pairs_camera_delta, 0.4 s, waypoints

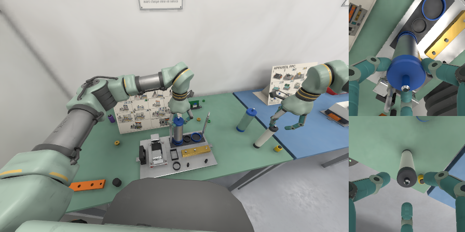R 495 32 550, 0 70 72, 98 -15 14, 54, tips 0 -35 147, 30 18 147, -30 18 147. L 21 25 576, 0 69 72, 98 14 -13, 46, tips 0 31 145, 28 -17 146, -26 -16 146. Base. Camera 1493, 0 -70 -72

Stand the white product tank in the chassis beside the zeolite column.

R: position x=+0 y=+25 z=+26 rotation rx=+0.1 ry=+0.0 rz=+0.0 grip=-14 thumb thumb_x=+0 thumb_y=+8 thumb_z=+0 index index_x=-7 index_y=-4 index_z=+0 middle middle_x=+6 middle_y=-4 middle_z=+0 | L: position x=+1 y=+8 z=+7 grip=-15 thumb thumb_x=+0 thumb_y=-26 thumb_z=-11 index index_x=-34 index_y=+21 index_z=-21 middle middle_x=+34 middle_y=+18 middle_z=-20 | base forward=+0 left=+0 turn_left=+0.0
